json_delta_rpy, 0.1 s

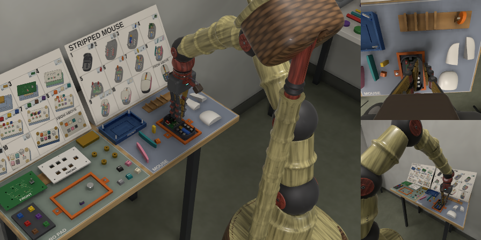R 609 -21 34, 0 0 -100, 17 -99 0, 15. Base. Camera -556 874 1327, 59 -46 -67, -57 -82 6

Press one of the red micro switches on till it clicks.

{"arm": {"position": {"x": -0.8, "y": 2.0, "z": 7.5}}}
